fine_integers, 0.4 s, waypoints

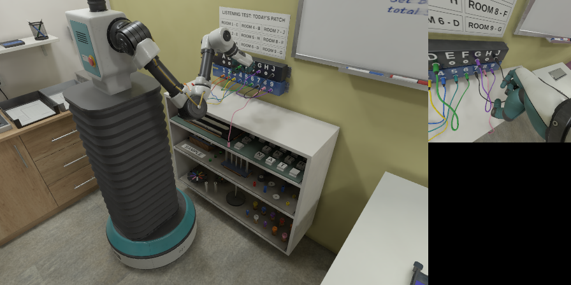R 451 -351 1079, 19 19 -96, 71 -71 0, 17, tips 17 25 106, 17 69 108, 6 44 74, -10 40 66, -22 39 60. Base. Camera -519 -1075 1549, 59 56 -58, 67 -74 -3
45089,-35103,107938,-27871,-11526,-3729,1691,1690,2461,10625,1691,6940,10781,620,4364,7407,-967,4029,6576,-2156,3930,5967,0,0,0

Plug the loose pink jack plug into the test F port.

44381,-35104,108308,-27870,-11528,-3910,1660,1687,2463,10700,1666,6907,10707,618,4366,7418,-969,4032,6497,-2131,3940,5913,-7682,204,-31
